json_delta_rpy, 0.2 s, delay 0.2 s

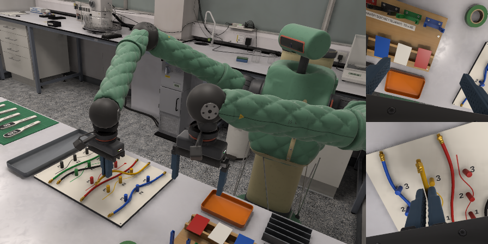R 847 -457 89, 0 0 -100, -11 -99 0, 6. L 889 -138 215, 0 0 -100, 0 -100 0, 110. Camera 1435 53 653, -82 -37 -44, -44 89 8

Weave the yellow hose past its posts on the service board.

{"right": {"position": {"x": 1.9, "y": -8.4, "z": -18.6}, "rotation": {"roll": 0.2, "pitch": 0.0, "yaw": 2.9}, "grip": 0.00}, "left": {"position": {"x": 0.0, "y": 0.3, "z": 0.0}}}
